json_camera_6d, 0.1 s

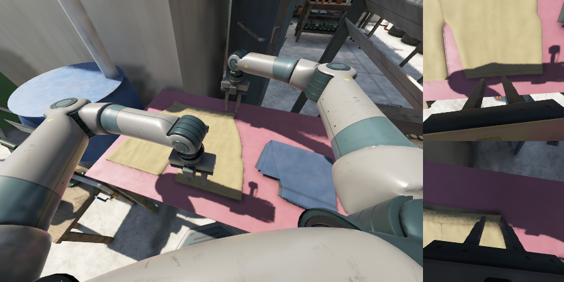R 114 -183 802, 0 61 79, 95 24 -18, 47. L -55 144 524, -1 61 79, 97 18 -13, 47. Base. Head -12 52. Camera 577, 0 -61 -79
{"right": {"position": [0.114, -0.183, 0.802], "rotation": [0.299, -0.753, 0.587, 0.954, 0.237, -0.183], "gripper": 0.047}, "left": {"position": [-0.055, 0.144, 0.524], "rotation": [0.223, -0.768, 0.600, 0.975, 0.181, -0.131], "gripper": 0.047}, "base": [0.000, 0.000, 0.000], "head": [-0.211, 0.908]}

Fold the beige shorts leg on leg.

{"right": {"position": [0.114, -0.182, 0.802], "rotation": [0.299, -0.753, 0.586, 0.954, 0.236, -0.184], "gripper": 0.047}, "left": {"position": [0.001, 0.154, 0.526], "rotation": [0.249, -0.764, 0.595, 0.969, 0.196, -0.153], "gripper": 0.047}, "base": [0.000, 0.000, 0.000], "head": [-0.211, 0.908]}
